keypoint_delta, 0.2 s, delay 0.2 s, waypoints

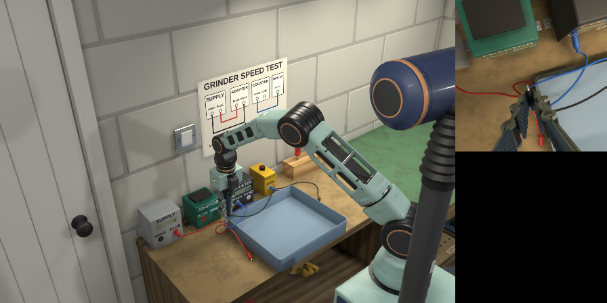R -46 933 1244, -4 100 6, 81 -1 59, 12. Base. Camera 1045, -2 49 87, 100 5 0

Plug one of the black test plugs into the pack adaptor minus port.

R480505542509501508490501494 B500500500
